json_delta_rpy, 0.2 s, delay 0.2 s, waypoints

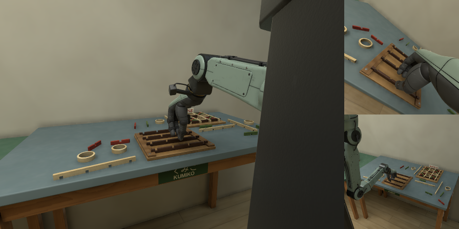R 423 239 75, 4 4 -100, 83 56 5, 21, tips 20 36 148, 30 76 150, 8 76 150, -13 49 80. Base. Camera -163 153 278, 96 18 -22, 18 -98 0

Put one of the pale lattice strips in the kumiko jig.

{"arm": {"position": {"x": -53.9, "y": 71.4, "z": 0.0}, "rotation": {"roll": -0.5, "pitch": 0.8, "yaw": 0.0}, "thumb": {"thumb_x": 0.1, "thumb_y": -0.3, "thumb_z": 0.0}, "index": {"index_x": 0.0, "index_y": -0.7, "index_z": 0.0}, "middle": {"middle_x": 0.0, "middle_y": 0.1, "middle_z": 0.0}, "ring": {"ring_x": 0.0, "ring_y": 0.0, "ring_z": 0.1}}}
